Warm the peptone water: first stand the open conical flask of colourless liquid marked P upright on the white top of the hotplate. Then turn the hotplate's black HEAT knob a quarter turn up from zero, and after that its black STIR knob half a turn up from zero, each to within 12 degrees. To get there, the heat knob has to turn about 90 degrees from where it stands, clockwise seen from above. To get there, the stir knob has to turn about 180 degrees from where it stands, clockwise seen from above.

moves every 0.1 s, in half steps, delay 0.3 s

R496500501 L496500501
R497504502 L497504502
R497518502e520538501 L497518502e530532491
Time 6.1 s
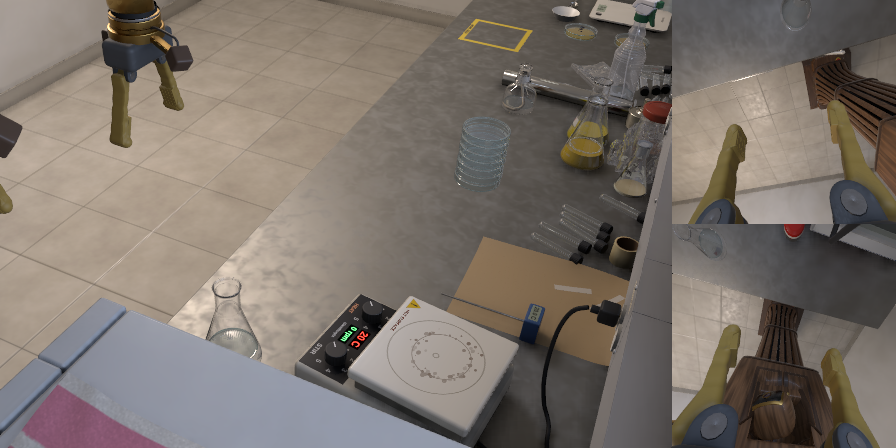C537 R416610381500600500457499410100e361548328 L442629468500600499457499410100e385532435

R497536502e520556501 L497536502e530550491
R497552502e522570500 L497550502e530564491
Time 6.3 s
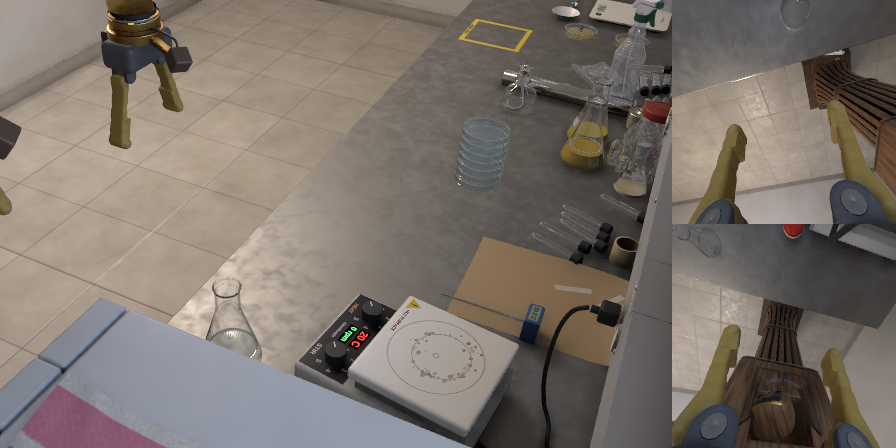C537 R416611381500600500457500410100e361548328 L442629468500600499457499410100e385532435

R497556502e521574498 L497556502e533568492
R497554502e521572498 L497552502e530566491
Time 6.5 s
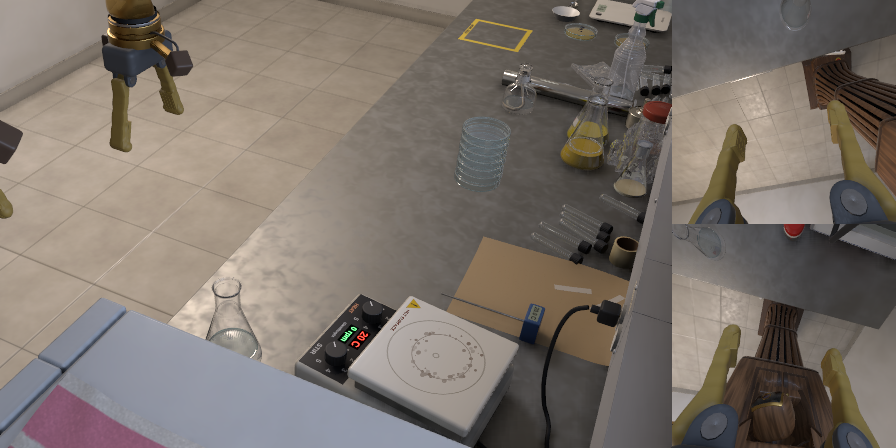C537 R416612381500600500457500410100e361549328 L442631468500600499457499410100e385532435

R496540501e517568500 L497540502e524564489
R496522501e516550501 L498520504e523548487
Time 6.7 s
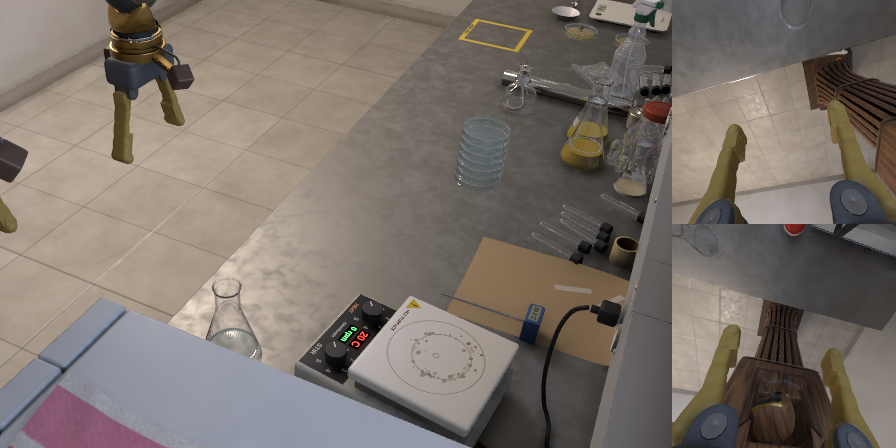C537 R416619381500600500457500410100e362556328 L442637468500600499457499410100e385539435

Re517534500
hold
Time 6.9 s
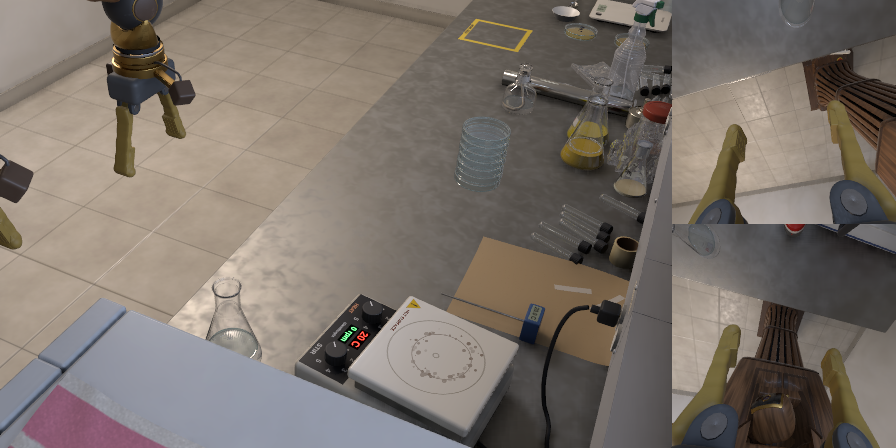C537 R416623381500600500457500410100e362560328 L442642468500600499457499410100e385543435

L497500502
R497500502
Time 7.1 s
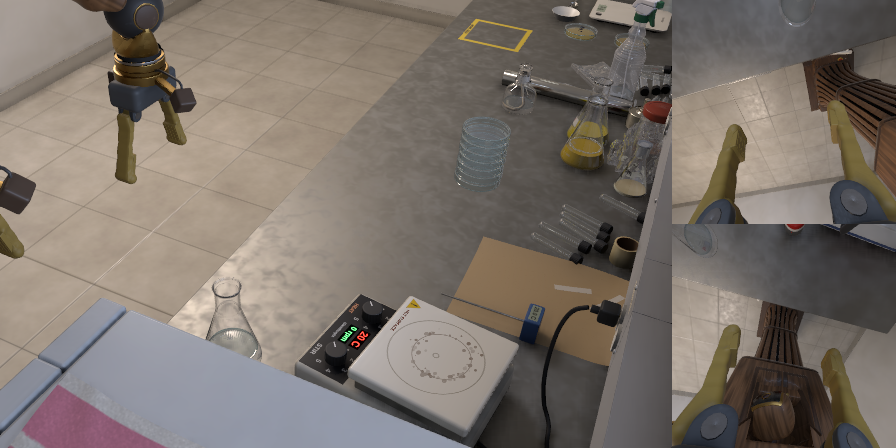C537 R416624381500600500457500410100e361562328 L442642468500600499457499410100e385545435

hold
L497500499499500498500
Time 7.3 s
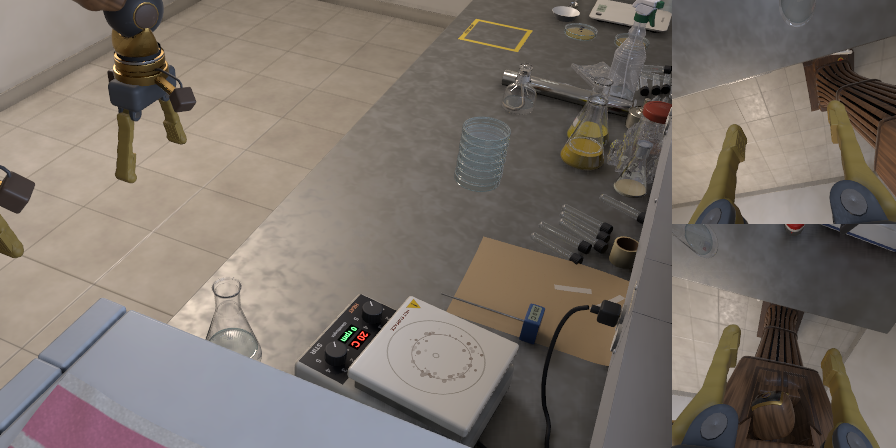C537 R416624381500600500457500410100e361562328 L442642468500600499457499410100e385546435

L508504487495506489500
L521512471490510478495
L532518459486514469500
